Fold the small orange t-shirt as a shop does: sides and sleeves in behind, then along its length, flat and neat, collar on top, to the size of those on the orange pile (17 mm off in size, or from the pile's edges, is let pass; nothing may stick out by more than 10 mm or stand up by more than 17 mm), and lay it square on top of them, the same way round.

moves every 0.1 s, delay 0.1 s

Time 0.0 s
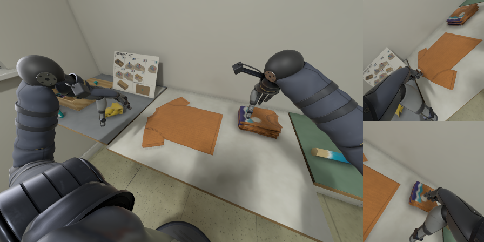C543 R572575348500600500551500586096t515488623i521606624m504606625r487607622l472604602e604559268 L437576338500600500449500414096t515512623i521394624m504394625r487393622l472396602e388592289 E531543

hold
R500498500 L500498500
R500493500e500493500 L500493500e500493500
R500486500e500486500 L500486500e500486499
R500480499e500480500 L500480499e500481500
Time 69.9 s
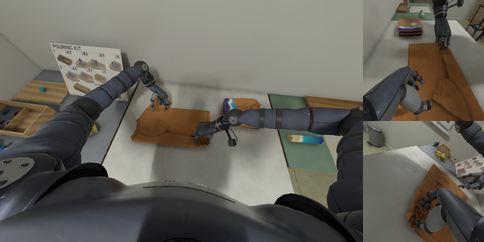C560 R528653307497600492400498506033t515522624i523571625m506571625r490540566l479539559e617566284 L469641349483582445404474491029t515484624i515423625m506456574r490460566l478461559e415588308 E508560

R501500500t501517496i500492498m500492498
R501500500t501516496i499492498m500492498r500500497l500500497
R502500500i499493499m500494498r500500497
Rt500506499i500495500m500495499r500500497l501500498
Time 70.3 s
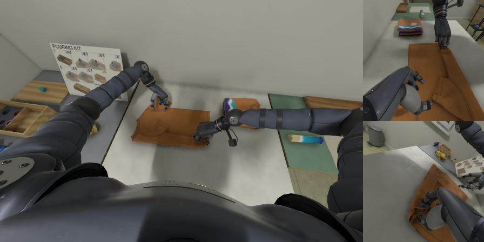C560 R529653307497600492400498506008t516539621i523562624m506563623r490540563l479540557e617566284 L469641349483582445404474491029t515484624i515423625m506456574r490460566l478461559e415588308 E508560

Rr500500497l501501498
R501500500t500504499i500496499m500496499r500500497l501501498
Rt500505499i500496499m500496500l500500498
R502500500i499496499r500501497l500500498
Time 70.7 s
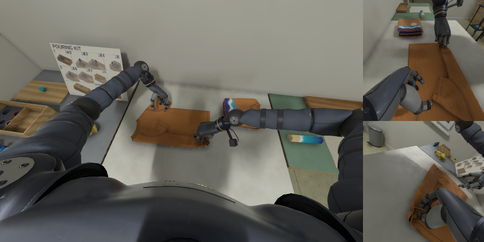C560 R529653307497600492400498506001t516542621i523558624m506559623r490540559l479540554e617566284 L469641349483582445404474491029t515484624i515423625m506456574r490460566l478461559e415588308 E508560

Ri499496499m500496499l500500498
R501500499t500507498i499495499m499495499
R501500499500501501500i500494499r499501499l500501499
R502500500r499501499l500501499e501499499
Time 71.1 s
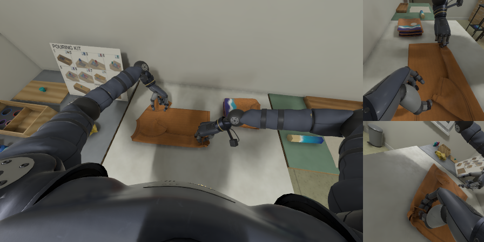C560 R530653307497600492400497506001t516542621i523558624m506558624r490541557l479540552e618566283 L469641349483582445404474491029t515484624i515423625m506456574r490460566l478461559e415588308 E508560

Rt501508497i499494498m500495498e501497500
Rt501509497i499494498r500501499l500501499
Rm500495498
Rr500502499
Ri499493498m500494498
hold
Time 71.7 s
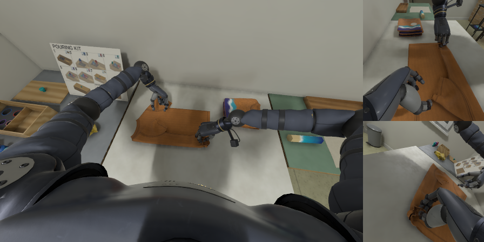C560 R530653307496600492400497507000t516542622i523557625m506557624r490543556l478542551e618566283 L469641349483582445404474491029t515484624i515423625m506456574r490460566l478461559e415588308 E508560

Rt501510497
hold
Rt501511496i499493497m500494497
Ri499492497
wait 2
R500498499500500501500
R501497499500500502500
R502496499501500503500
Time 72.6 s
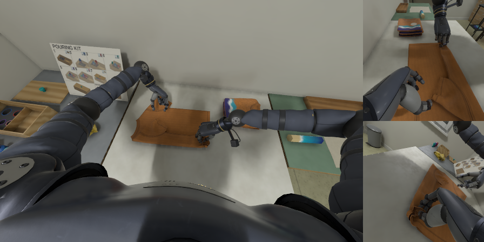C560 R530652307495600492400496507000t517542622i524557625m507557624r490543556l478542551e619566283 L469641349483582445404474491029t515484624i515423625m506456574r490460566l478461559e415588308 E508560

R503494499501500504500
R503492498501500506500
R503491497501500507500
R504491497501500507500
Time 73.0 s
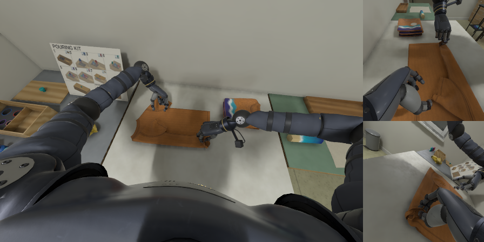C560 R531649306488599493401488507000t517542622i524557625m507557624r490543556l478542551e622567278 L469641349483582445404474491029t515484624i515423625m506456574r490460566l478461559e415588308 E508560

R504492497501500508500
R504492497501500508500
R505492497501500507500
R505493497501500507500
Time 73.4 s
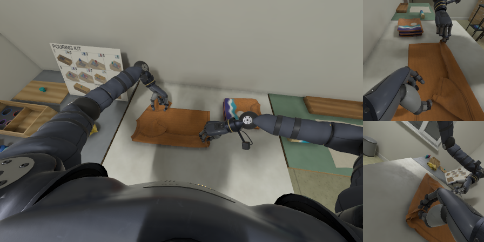C560 R532645305477597495403477507000t517542622i524557625m507557624r490543556l478542551e626570270 L469641349483582445404474491029t515484624i515423625m506456574r490460566l478461559e415588308 E508560

R505493497501500507500
R505493497501500507500
R505494497501500507500
R504496497501500507500
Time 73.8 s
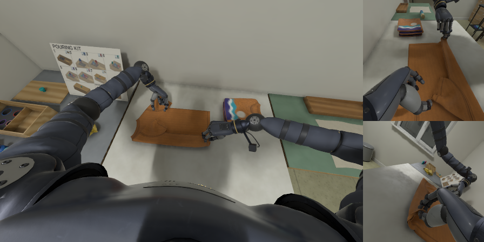C560 R534642304466594497406467506000t517542622i524557625m507557624r490543556l478542551e629572263 L469641349483582445404474491029t515484624i515423625m506456574r490460566l478461559e415588308 E508560

R504496498501500506500
R503497498
R502499499500500502500
hold
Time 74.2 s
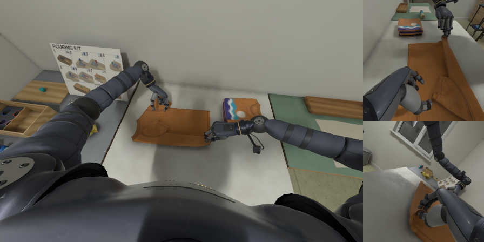C560 R536640303460592498408460506000t517542622i524557625m507557624r490543556l478542551e631574258 L469641349483582445404474491029t515484624i515423625m506456574r490460566l478461559e415588308 E508560

hold
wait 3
R499500499
R499501497
R500502495499500501500
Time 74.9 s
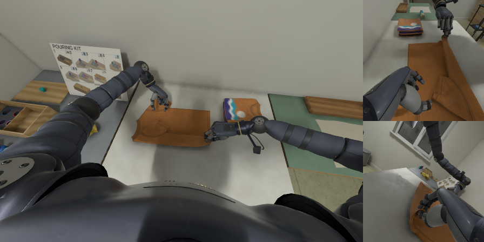C560 R535641303459591498409459506000t517542622i524557625m507557624r490543556l478542551e631575258 L469641349483582445404474491029t515484624i515423625m506456574r490460566l478461559e415588308 E508560

R500503494499500502500
R500505494499500503500
R500506494498500503500
R500507496498501503500
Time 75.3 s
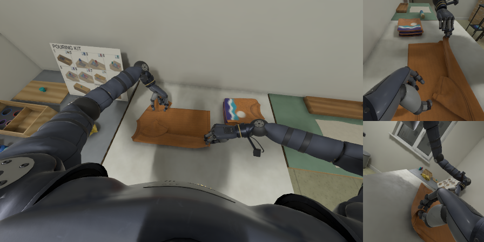C560 R535642300456590496410456507000t517542622i524557625m507557624r490543556l478542551e631576256 L469641349483582445404474491029t515484624i515423625m506456574r490460566l478461559e415588308 E508560

R499507498499501504500e498505499
R500507500499500504500
R501507502498500504500
R501507504498500504500
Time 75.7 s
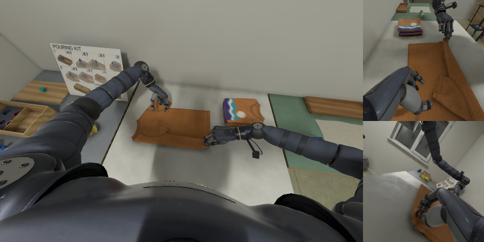C560 R535646300450587494413451508000t517542622i524557625m507557624r490543556l478542551e630580255 L469641349483582445404474491029t515484624i515423625m506456574r490460566l478461559e415588308 E508560

R501507505498500503500
R502506507499500503500
R502506508499501504500
R502507510498501504500e493513501
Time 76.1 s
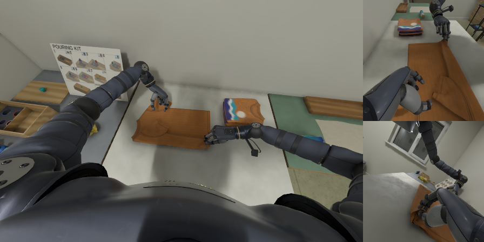C560 R536649303446583492416446510000t517542622i524557625m507557624r490543556l478542551e628584256 L469641349483582445404474491029t515484624i515423625m506456574r490460566l478461559e415588308 E508560

R502507511498500503500e492515501
R503506512499500503500e492513502
R503506511499500503500e492511503
R502505509499500502500e493510503
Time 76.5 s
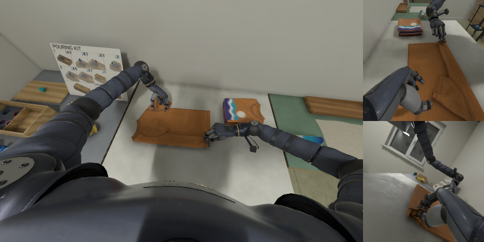C560 R537651307442581490419443511000t517542622i524557625m507557624r490543556l478542551e625588256 L469641349483582445404474491029t515484624i515423625m506456574r490460566l478461559e415588308 E508560

R501503508499500502500e494509502
R502502506e495507500
R501502503e496505499
hold
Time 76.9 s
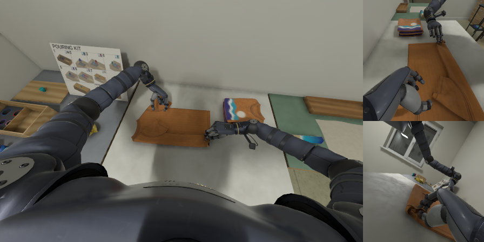C560 R537653310440579489420441512000t517542622i524557625m507557624r490543556l478542551e622593257 L469641349483582445404474491029t515484624i515423625m506456574r490460566l478461559e415588308 E508560

R500500500
hold
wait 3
R501500500e499503497
R502500500t500506498i498495498m499495498r500499502l500499501
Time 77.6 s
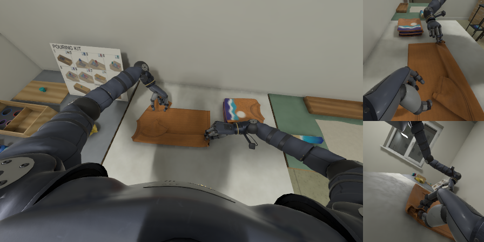C560 R537653310440579489420441512000t517542622i524557625m507557624r490543556l478542551e622593257 L469641349483582445404474491029t515484624i515423625m506456574r490460566l478461559e415588308 E508560

R501500499t499497501i499500500m499500500r500498505l501498505
R501499500t499492502i500503501m500504501r500496507l501497506
R501499500t499489502i500506501m500506501r500498507l501498507
Rt499490501i500506500r500499505
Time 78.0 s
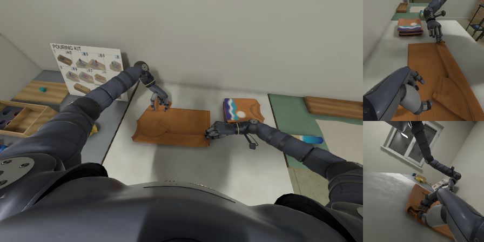C560 R538653310440579489420441512003t516539623i523557625m506557625r490541560l479540555e622594256 L469641349483582445404474491029t515484624i515423625m506456574r490460566l478461559e415588308 E508560

R502500499t499495500r500501503l500500502
R503500499i500501500r500500502l500500501
R505500500i500501500m500501500
R508499500
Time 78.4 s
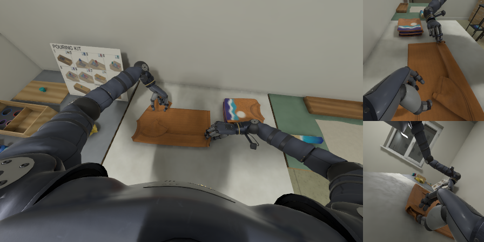C560 R539652310440579489420441512017t515531624i523563625m506563626r490540566l479539559e622593256 L469641349483582445404474491029t515484624i515423625m506456574r490460566l478461559e415588308 E508560

R510499500
R510499500
R510499499
R508500499
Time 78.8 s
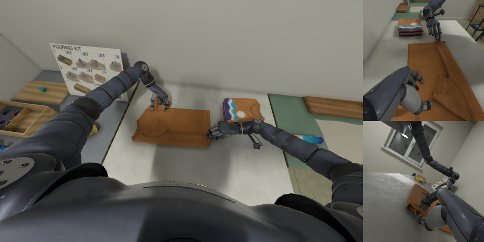C560 R543652310440579489420441512017t515531624i523563625m506563626r490540566l479539559e623592255 L469641349483582445404474491029t515484624i515423625m506456574r490460566l478461559e415588308 E508560

R506500500t500499500
R503499500499501500500
R501498500499502499500i500501500m500501499
R499496500499503496500
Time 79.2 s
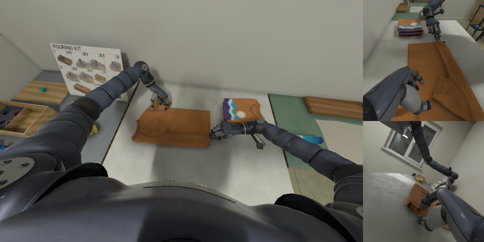C560 R545652310440579489420441514018t515530624i523563625m506563626r490540566l479539559e624591253 L469641349483582445404474491029t515484624i515423625m506456574r490460566l478461559e415588308 E508560

R499494500499505494500t500499500m500502500
R499491501499507493500
R499490501499508491500t501498500i500501500
R499490503499509490500
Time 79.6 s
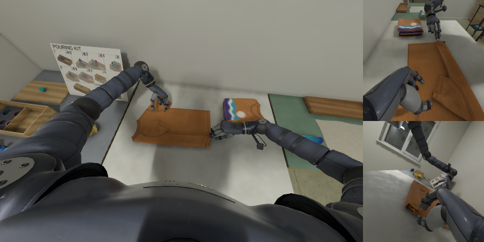C560 R545650310446584492417448520020t514529624i523564625m506565625r490540566l479539559e627588252 L469641349483582445404474491029t515484624i515423625m506456574r490460566l478461559e415588308 E508560

R499490504499510490500t500498500i500502500m500501500
R499490505498510490500
R500490506498510490500i500502500m500502500e508477507
R500491507499510490500t500499500
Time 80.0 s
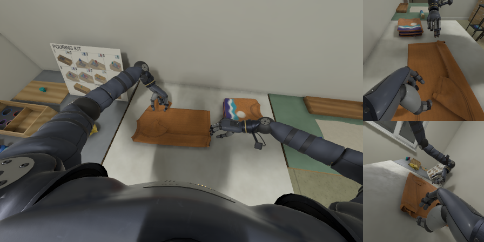C560 R545646312459591497414462533023t515527624i523566625m506566625r490540566l479539559e631580251 L469641349483582445404474491029t515484624i515423625m506456574r490460566l478461559e415588309 E508560

R499491508499510489500t500498500m500502500
R499491509498510489500i500501500
R499492511498510490500i500501500
R499493512498510490500m500501500
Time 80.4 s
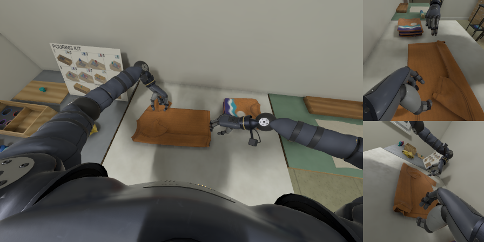C560 R546642316474597500415477547027t515526624i523567625m506568625r490540566l479539559e633569257 L469641349483582445404474491029t515484624i515423625m506456574r490460566l478461559e415588309 E508560

R499493512498510490500t500499500i500501500m500501500
R500493514498510490500i500501500
R500494514499510490500t500498500i500501500m500501500
R500495513499508492500i500501500
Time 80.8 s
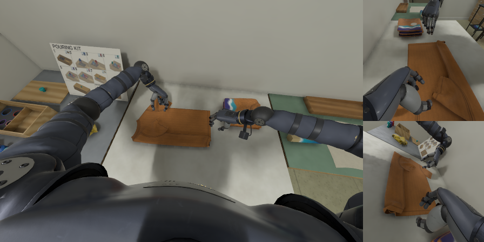C560 R546638322491600500421493561029t515525624i523569625m506569625r490540566l479539559e631566265 L469641349483582445404474491029t515484624i515423625m506456574r490460566l478461559e415588309 E508560

R500497510499506494500
R500498507500504496500
R500499504500503497500
hold
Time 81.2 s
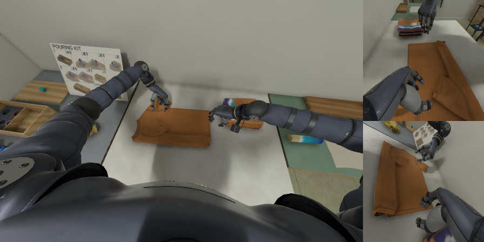C560 R546637326499600500426499567031t515524624i523570625m506570625r490540566l479539559e629566267 L469641349483582445404474491029t515484624i515423625m506456574r490460566l478461559e415588308 E508560

R500499500
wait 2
R500500500
Lt500504501i501495501m500501504
Lt500512502i503487502m499495523
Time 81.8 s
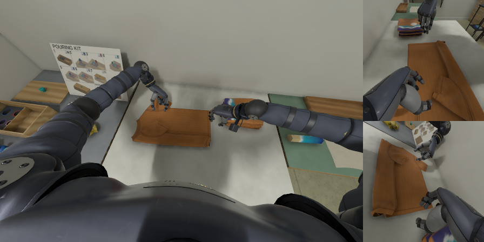C560 R546637327500600500427500568031t515524624i523570625m506570625r490540566l479539559e629567268 L469641349483582445404474491029t515484624i515423625m506456574r490460566l478461559e415588308 E508560

Lt500521501i505481501m499472544
Lt501523498i506477498m500448544
Lt501517497i506484497m501448527
Lm501462508
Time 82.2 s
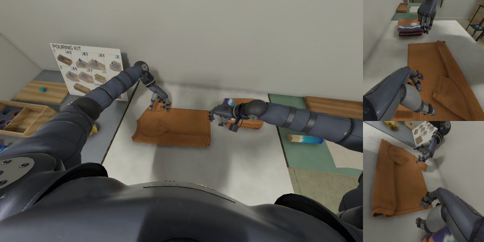C560 R546637327500600500427500568031t515524624i523570625m506570625r490540566l479539559e629567268 L469641349483582445404474491081t515506625i521399626m505421623r490460566l478461559e415588308 E508560

Lt500504499m501482501
hold
hold
L500499500501499500500
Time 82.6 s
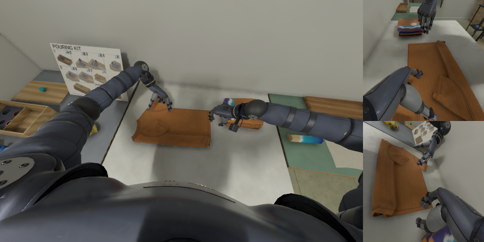C560 R546637327500600500427500568031t515524624i523570625m506570625r490540566l479539559e629567268 L469641349483582445404474491096t515512623i524394624m506395626r490460566l478461559e415588308 E508560

R500500501500501500500 L500499501t500499500i500501500
R500500503500503500500 L500500503501497501500t500494502i500503501m500503500
R500500504500505500500 L500499505502496501500t500498501m500502500
R500499505500507500500t500501500 L500498506502495501500
